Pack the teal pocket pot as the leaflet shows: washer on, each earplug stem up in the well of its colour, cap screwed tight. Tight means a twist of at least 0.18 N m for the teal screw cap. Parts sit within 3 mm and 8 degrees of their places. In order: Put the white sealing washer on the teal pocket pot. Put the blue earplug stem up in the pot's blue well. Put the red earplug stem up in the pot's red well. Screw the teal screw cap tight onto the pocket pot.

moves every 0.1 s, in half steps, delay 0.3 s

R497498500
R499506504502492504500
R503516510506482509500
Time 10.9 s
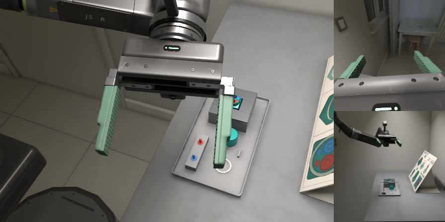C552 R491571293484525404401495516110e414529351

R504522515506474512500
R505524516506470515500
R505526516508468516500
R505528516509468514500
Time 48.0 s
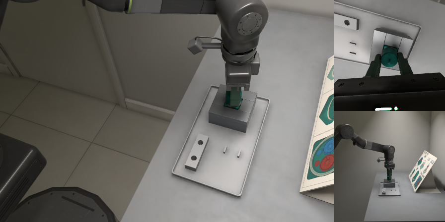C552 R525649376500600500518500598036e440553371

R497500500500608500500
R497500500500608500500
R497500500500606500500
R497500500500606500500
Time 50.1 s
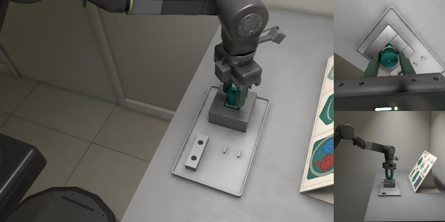C552 R525650376500600500543500410043e440554371

R497498500500418500500
R498498499500402500500
R498498499500398500500
R498498499500398500500
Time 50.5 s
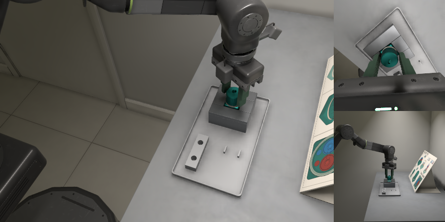C552 R525649376500600500563500422043e440554371

R497498500500398500500
R497498500502398501500
R498498499502398501500
R498498499500398500500
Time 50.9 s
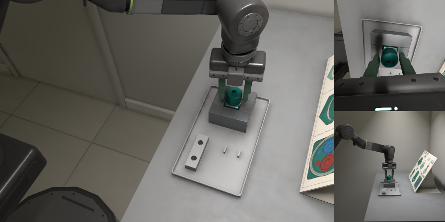C552 R525649376500600499599500489043e440554371

R497496498500398500500
R496496499500398500500
R498498499501398498500
R498498499500398500500
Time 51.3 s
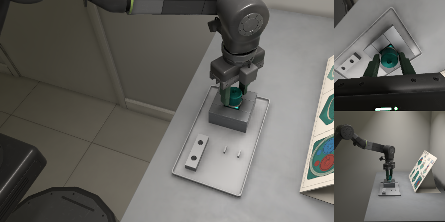C552 R525649376500600500578501562043e440554371

R497498498500398500500
R497498500500398500500
R497498500500398500500
R497498500500398500500
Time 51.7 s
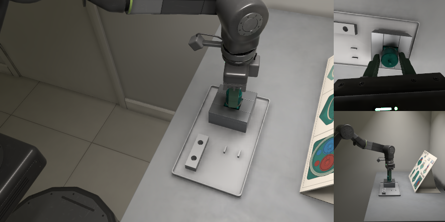C552 R525649376500600500511500599043e440554371

R498498499500398500500
R498498499500398500500
R497498498500398500500
R496498499500398500500
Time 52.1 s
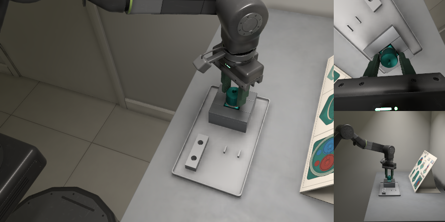C552 R525649376500600500437500578043e440553371

R497498500501398498500
R498498499501398498500
R497498498500400500500
R498498499500400500500
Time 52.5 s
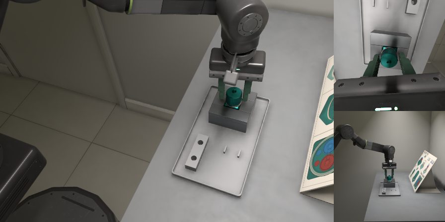C552 R525649376500600500401500511043e440554371

R497498500500398500500
R498498499500398500500
R498498499501398498500
R497498498501398498500
